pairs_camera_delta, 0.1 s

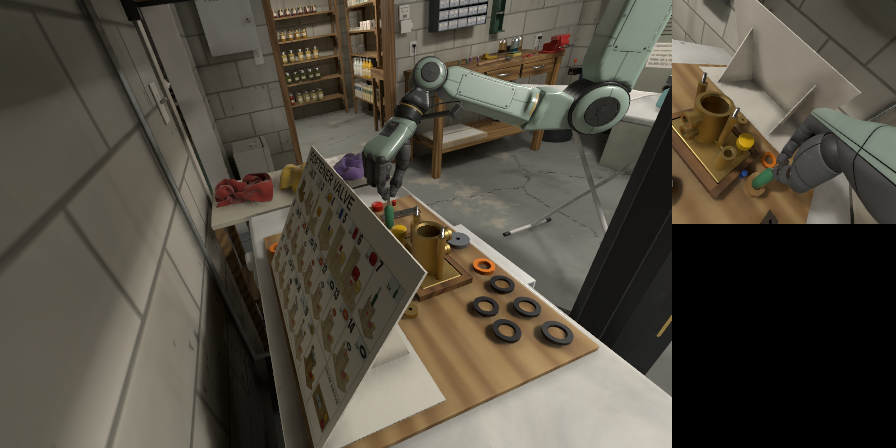R 124 -76 712, 8 85 51, -83 34 -44, 0, tips 20 46 148, 22 68 149, 8 52 86, -13 48 76. Base. Camera 476, -13 -83 -55

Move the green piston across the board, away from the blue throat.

position x=-4 y=-20 z=-12 rotation rx=+0.0 ry=+0.0 rz=+0.1 thumb thumb_x=+1 thumb_y=+8 thumb_z=-2 index index_x=+1 index_y=-8 index_z=-2 middle middle_x=+0 middle_y=+0 middle_z=-4 ring ring_x=+0 ring_y=+0 ring_z=-2 | base forward=+0 left=+0 turn_left=+0.0
